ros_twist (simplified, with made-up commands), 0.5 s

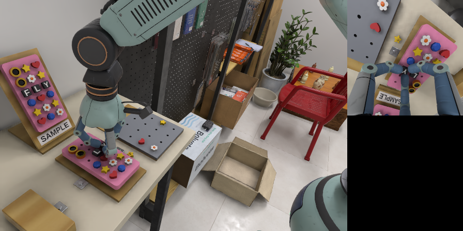R 439 348 40, -1 0 -100, -29 96 1, 14, tips 0 -14 132, 13 8 133, -14 7 133. Base. Camera 71 549 464, 52 -60 -60, -67 -73 15

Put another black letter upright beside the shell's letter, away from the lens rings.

twist: {linear: {x: 0.001, y: -0.015, z: 0.029}, angular: {x: 0.00, y: 0.00, z: -0.07}}
gripper: {position: 0.027}
thumb: {thumb_x: 0.000, thumb_y: -0.017, thumb_z: 0.002}
index: {index_x: 0.018, index_y: 0.010, index_z: 0.004}
middle: {middle_x: -0.020, middle_y: 0.010, middle_z: 0.006}
cmd_vel: {linear: {x: 0.000, y: 0.000}, angular: {z: 0.000}}
